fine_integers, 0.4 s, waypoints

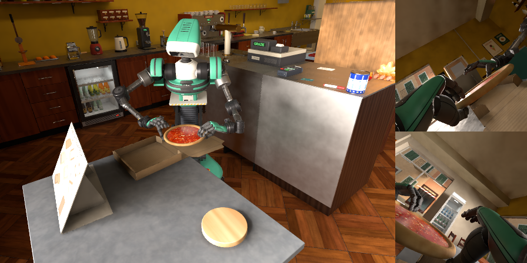R 639 -94 921, 71 55 -45, 35 27 89, 96, tips 15 -9 122, 21 105 124, 4 107 126, -13 107 122, -28 104 102. L 627 101 890, 25 -78 -57, -17 55 -82, 20, tips 14 -30 124, 20 -65 125, 4 -65 124, -13 -64 121, -28 -64 109. Base. Camera 1829 112 1532, -89 -2 -46, -1 100 -3
63941,-9437,92056,10283,21009,12985,9600,1542,-918,12222,2110,10548,12429,386,10663,12557,-1258,10660,12177,-2797,10412,10236,62685,10124,89049,-4100,26366,-13723,2014,1433,-2987,12416,2046,-6475,12521,401,-6528,12433,-1262,-6384,12103,-2797,-6357,10929,0,0,0

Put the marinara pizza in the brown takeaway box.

63923,-9457,92099,10293,21009,12991,9600,1579,-839,12235,2105,10553,12453,390,10645,12536,-1256,10658,12179,-2783,10410,10260,62684,10100,89071,-4111,26386,-13680,484,1522,-3346,12342,2075,-6272,12486,402,-6479,12416,-1259,-6374,12098,-2793,-6353,10931,1697,-11930,909
